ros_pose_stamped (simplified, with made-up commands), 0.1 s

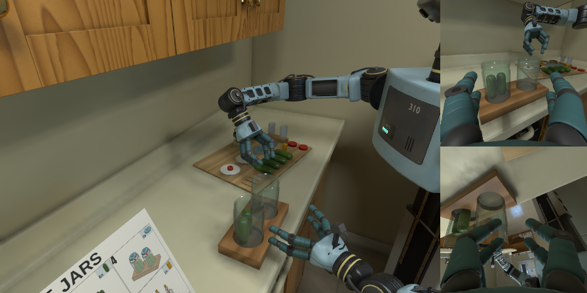R 447 -134 176, -45 44 -78, -81 -56 15, 37, tips 18 -26 131, 19 27 131, -19 26 131, -19 -27 131. L 406 129 137, 53 -85 0, -85 -53 0, 112, tips 19 66 131, 19 -66 131, -19 -66 131, -19 66 131. Base. Camera 576 637 622, 1 -89 -46, -100 0 -3
right_pose: {position: {x: 0.4474, y: -0.1336, z: 0.1762}, orientation: {x: -0.824, y: 0.458, z: 0.322, w: 0.089}}
right_gripper: {position: 0.0369}
right_thumb: {thumb_x: 0.0184, thumb_y: -0.0263, thumb_z: 0.1313}
right_index: {index_x: 0.0186, index_y: 0.0268, index_z: 0.1313}
right_middle: {middle_x: -0.0186, middle_y: 0.0262, middle_z: 0.1315}
right_ring: {ring_x: -0.0186, ring_y: -0.0266, ring_z: 0.1312}
left_pose: {position: {x: 0.4061, y: 0.1289, z: 0.1369}, orientation: {x: 0.621, y: -0.341, z: 0.618, w: 0.342}}
left_gripper: {position: 0.1117}
left_thumb: {thumb_x: 0.0186, thumb_y: 0.0661, thumb_z: 0.1311}
left_index: {index_x: 0.0186, index_y: -0.0661, index_z: 0.1311}
left_middle: {middle_x: -0.0186, middle_y: -0.0661, middle_z: 0.1310}
left_ring: {ring_x: -0.0186, ring_y: 0.0661, ring_z: 0.1311}
base: {forward: 0.0000, left: 0.0000, turn_left: 0.000}

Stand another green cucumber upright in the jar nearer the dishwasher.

right_pose: {position: {x: 0.4332, y: -0.1697, z: 0.1618}, orientation: {x: -0.865, y: 0.433, z: 0.253, w: 0.016}}
right_thumb: {thumb_x: 0.0184, thumb_y: -0.0265, thumb_z: 0.1314}
right_index: {index_x: 0.0186, index_y: 0.0266, index_z: 0.1315}
right_middle: {middle_x: -0.0186, middle_y: 0.0261, middle_z: 0.1315}
right_ring: {ring_x: -0.0186, ring_y: -0.0265, ring_z: 0.1314}
left_pose: {position: {x: 0.4061, y: 0.1290, z: 0.1369}, orientation: {x: 0.621, y: -0.340, z: 0.618, w: 0.342}}
left_ring: {ring_x: -0.0186, ring_y: 0.0661, ring_z: 0.1310}
base: {forward: -0.0001, left: 0.0001, turn_left: 0.000}
